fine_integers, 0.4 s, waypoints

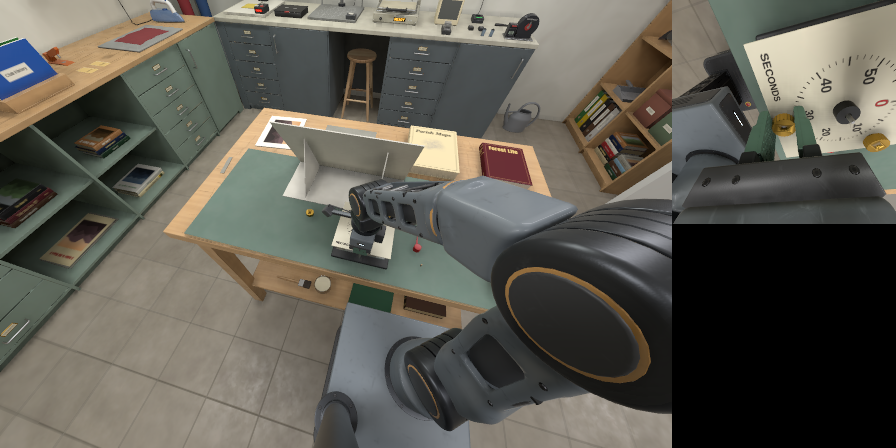R 312 189 97, 0 0 -100, 100 -4 0, 26. Camera 9 184 630, 55 14 -83, 25 -97 0
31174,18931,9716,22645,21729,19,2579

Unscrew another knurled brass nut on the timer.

31185,18933,9696,11039,29370,17,1953
